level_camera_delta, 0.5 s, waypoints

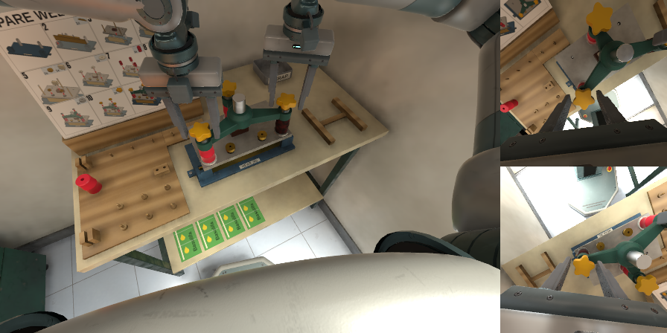R 93 363 418, 0 100 0, -99 0 17, 63. L -113 363 317, 0 100 0, 100 0 1, 63. Base. Camera 549, 0 85 53, 100 0 0

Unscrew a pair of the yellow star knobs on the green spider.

R500500501500648500500 L500500501501649500500 B500500500
